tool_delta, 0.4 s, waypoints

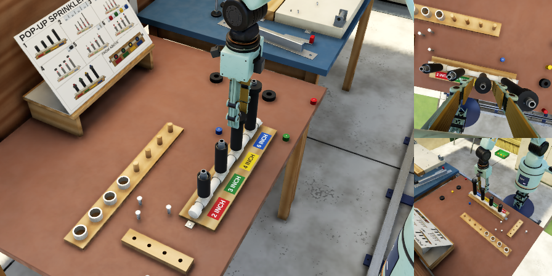R 95 914 1062, 0 100 0, 41 0 91, 60. Camera 1109, 0 69 72, 100 0 0

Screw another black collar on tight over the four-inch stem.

R500500499500500425499
